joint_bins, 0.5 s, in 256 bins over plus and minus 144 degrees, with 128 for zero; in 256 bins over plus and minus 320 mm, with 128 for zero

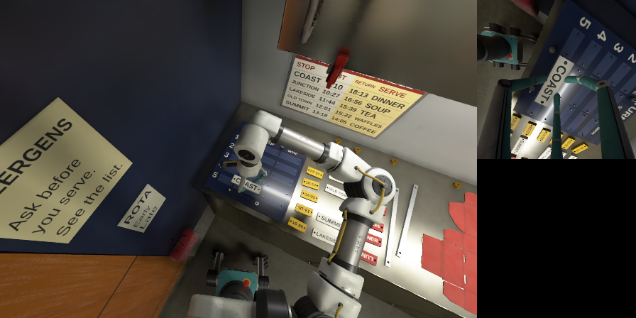R joints 114 26 -81 99 -77 103 -84, 487 -2 84, 0 0 -100, 94 -34 0, 40, tips 0 -29 200, 22 13 200, -22 13 199. Torso joints 201. Base. Camera 215 2 820, 45 5 -89, 10 -99 0

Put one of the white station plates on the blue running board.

128 130 123 131 127 123 129 37 128 128 128 128 128 128 128 128 128 128 128 128 128
